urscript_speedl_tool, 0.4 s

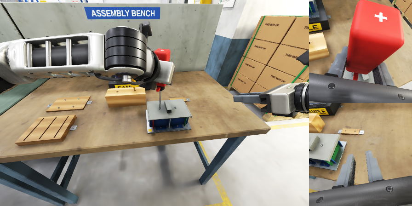R 281 213 296, -38 54 75, 89 0 45, 21. L 22 168 345, 32 56 76, 92 0 -39, 42. Base. Camera 374, 0 62 78, 100 0 0

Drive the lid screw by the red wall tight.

speedl(in_tool([0.000, 0.000, 0.000, 0.00, 0.00, 0.00]), a=5) # right
rq_move(206) # right
speedl(in_tool([-0.001, 0.002, 0.000, 0.00, 0.00, 0.00]), a=5) # left
rq_move(181) # left
set_base([0.000, 0.000, 0.000])
